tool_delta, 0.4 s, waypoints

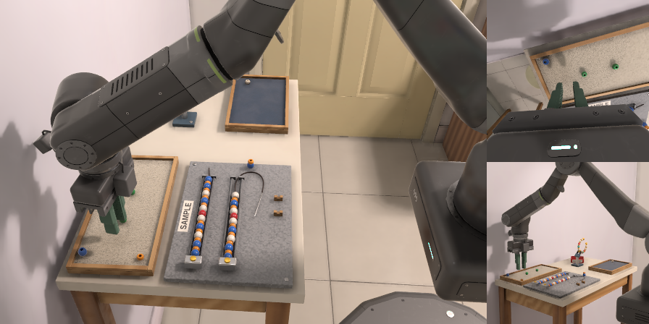R -212 586 527, 0 100 1, 21 -1 98, 20. Base. Camera 637, 0 66 75, 100 0 0

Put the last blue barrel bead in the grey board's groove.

R539458514501500481500 B500500500
